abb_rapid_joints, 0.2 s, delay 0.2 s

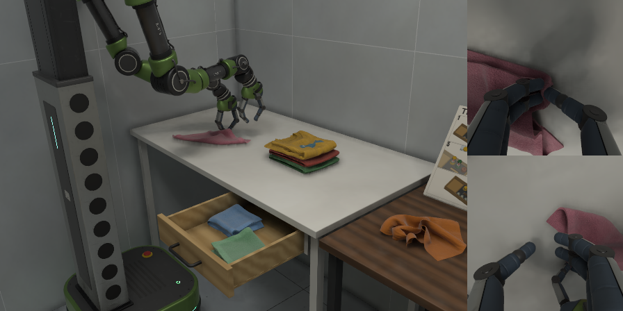R joints -11 8 85 -17 -60 -146, 568 -141 877, -4 7 -100, -95 29 6, 26, tips 0 -22 145, 12 21 147, -12 21 146. L joints -26 14 64 -5 -42 -167, 544 -4 797, -7 -3 -100, 96 -28 -6, 0, tips 0 7 141, 12 -10 144, -12 -9 144. Torso joints 744. Base. Camera -599 -1566 1479, 55 74 -38, 79 -61 -5
T_ROB_R: MoveAbsJ [-11.4,8.4,85.2,-16.8,-60.4,-146.4], vmax, fine, tool0;
T_ROB_R: g_MoveTo 26.1;
T_ROB_R: Set_thumb [0.0,-22.2,145.2];
T_ROB_R: Set_index [11.5,21.0,146.6];
T_ROB_R: Set_middle [-11.5,21.0,146.4];
T_ROB_L: MoveAbsJ [-25.7,14.3,63.7,-5.3,-41.7,-166.5], vmax, fine, tool0;
T_ROB_L: g_MoveTo 0.0;
T_ROB_L: Set_thumb [0.0,6.8,141.1];
T_ROB_L: Set_index [11.5,-9.7,144.0];
T_ROB_L: Set_middle [-11.5,-9.5,143.9];
Set_torso [744.3];
Set_base [0.0,0.0,0.0];

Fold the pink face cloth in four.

T_ROB_R: MoveAbsJ [-11.6,8.4,85.0,-16.5,-60.3,-146.8], vmax, fine, tool0;
T_ROB_R: g_MoveTo 26.5;
T_ROB_R: Set_thumb [0.0,-22.2,145.3];
T_ROB_R: Set_index [11.5,20.9,146.7];
T_ROB_R: Set_middle [-11.5,20.9,146.5];
T_ROB_L: MoveAbsJ [-25.3,13.9,65.3,-4.8,-42.8,-167.2], vmax, fine, tool0;
T_ROB_L: Set_thumb [0.0,-7.1,133.9];
T_ROB_L: Set_index [11.5,2.8,138.9];
T_ROB_L: Set_middle [-11.5,3.5,138.9];
